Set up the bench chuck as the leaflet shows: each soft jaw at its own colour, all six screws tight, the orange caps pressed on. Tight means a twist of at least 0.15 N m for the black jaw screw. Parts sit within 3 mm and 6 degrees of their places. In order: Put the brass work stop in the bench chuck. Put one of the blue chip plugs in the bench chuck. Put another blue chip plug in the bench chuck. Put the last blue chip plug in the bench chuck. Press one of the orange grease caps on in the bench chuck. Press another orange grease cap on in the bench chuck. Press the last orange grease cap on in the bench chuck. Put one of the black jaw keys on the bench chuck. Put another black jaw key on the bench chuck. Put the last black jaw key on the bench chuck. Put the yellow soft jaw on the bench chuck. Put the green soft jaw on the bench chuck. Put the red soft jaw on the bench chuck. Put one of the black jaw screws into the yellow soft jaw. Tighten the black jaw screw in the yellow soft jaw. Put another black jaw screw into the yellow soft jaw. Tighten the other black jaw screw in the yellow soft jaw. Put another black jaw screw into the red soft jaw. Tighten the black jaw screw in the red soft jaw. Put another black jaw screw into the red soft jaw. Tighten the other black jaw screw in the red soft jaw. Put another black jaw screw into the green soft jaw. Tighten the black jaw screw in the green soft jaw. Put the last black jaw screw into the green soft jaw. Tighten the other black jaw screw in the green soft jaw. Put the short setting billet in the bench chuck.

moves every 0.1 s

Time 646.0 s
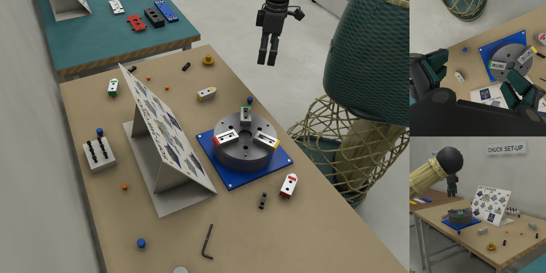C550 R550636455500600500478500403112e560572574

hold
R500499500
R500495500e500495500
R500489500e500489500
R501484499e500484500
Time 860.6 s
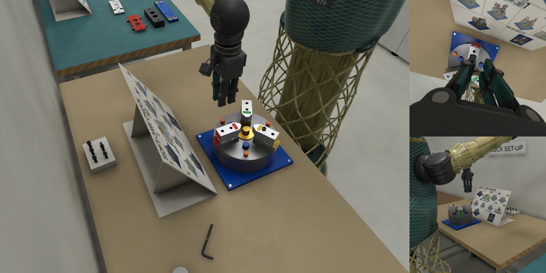C550 R510638407500600500454500589018e456533504

R435486504500481501500
R434486505500481501500
R434486505500481501500
R435487505500481501500
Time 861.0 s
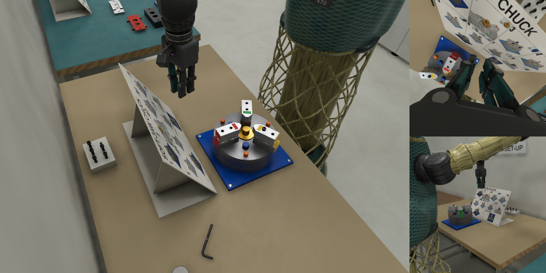C550 R481631410500600500430500571018e450537521

R436487504500481501500
R436487504500482501500
R435486504500482501500e494510516
R435487504500481501500e495510512
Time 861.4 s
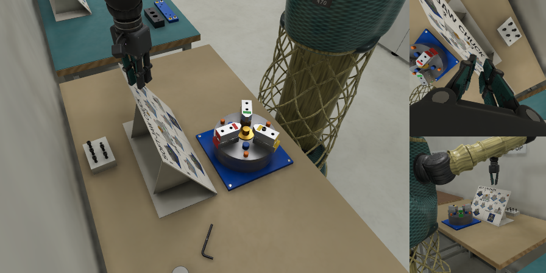C550 R452625412501600499413501549018e447542530

R435490505500481501500e496509508
R437494505500481501500e496511504
R440504504500481502500e496514499
R445516503500481502500
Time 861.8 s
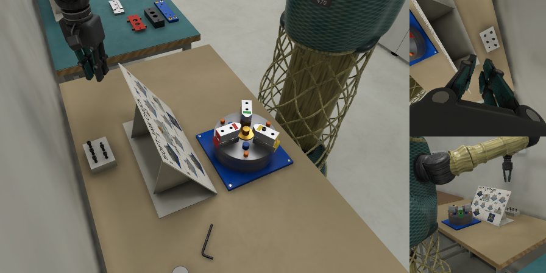C550 R424623415501600500402501521018e445547532

R453531503500481501500
R461541502500482501500
R469552501500482502500
R476560501500481502500
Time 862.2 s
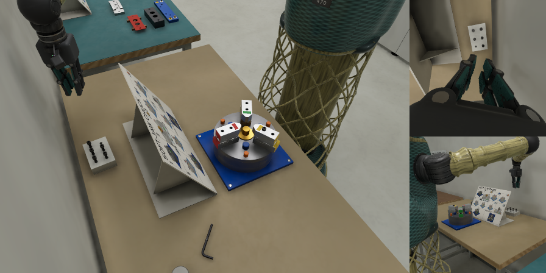C550 R406640417501600500400501493018e443557528

R483565501500481501500
R489566500500481501500
R494561499499482501500
R498553499499485501500
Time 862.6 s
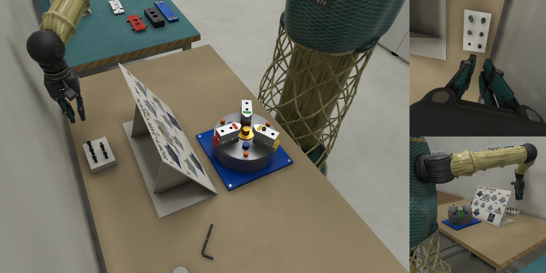C550 R400668417501600500406501465018e442570523

R500538500500489501500
R502524499500492501500
R502511499
hold
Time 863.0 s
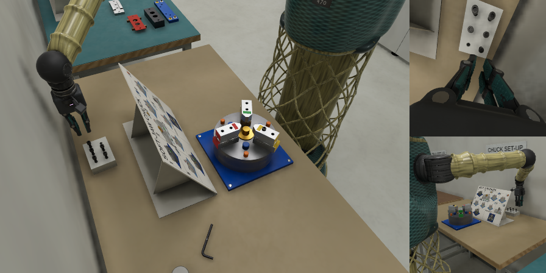C550 R399680417500600500411500453018e442576520

hold
hold
hold
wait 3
R503500496500500500503
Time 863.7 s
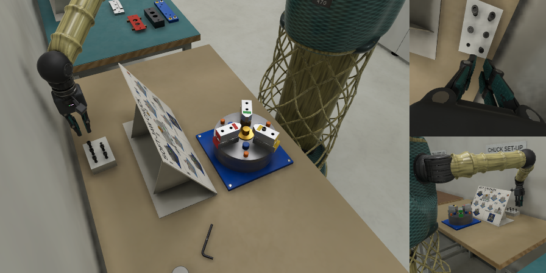C550 R399680417500600500411500454018e442576520

R505502492
R507506488
R508510486
R507515489
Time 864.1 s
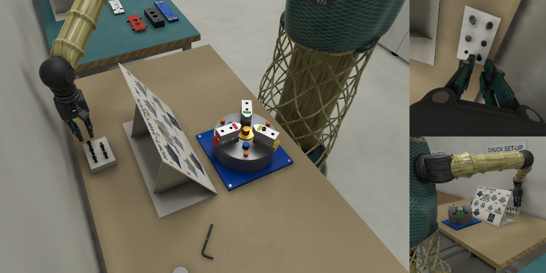C550 R402683412500600500411500454021e443578515

R505517493
R502514497
R501509499
R501504499
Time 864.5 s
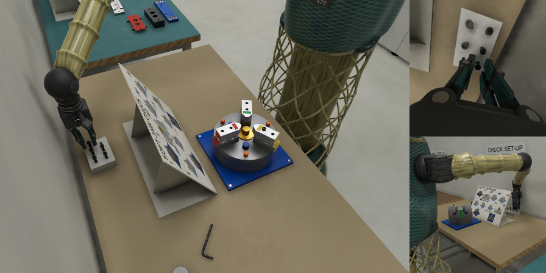C550 R403689411500600500411500454021e444581512

hold
hold
hold
R501500501500500500479
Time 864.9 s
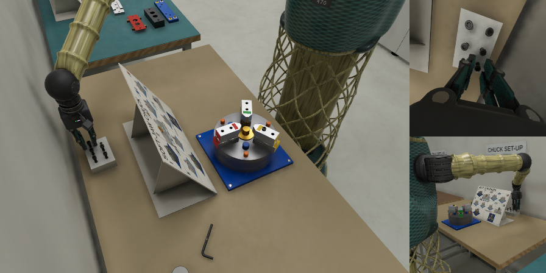C550 R403689410500600500411500454021e444582512

hold
R500499500
hold
hold
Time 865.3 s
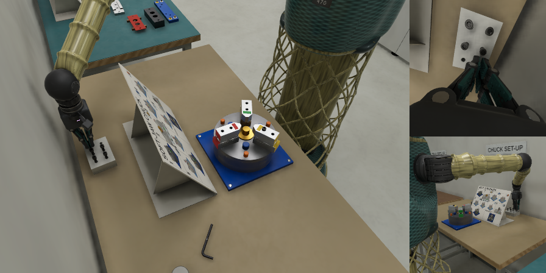C550 R403689411500600500411500454003e444582512

hold
R501491500
R501481500
R501465500500499500500
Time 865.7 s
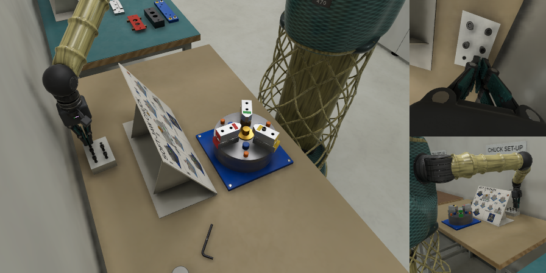C550 R403684411500600500412500453003e444579513

R502451500500497500500
R503440500500492500500
R505435500500487500500
R507432499501482500500
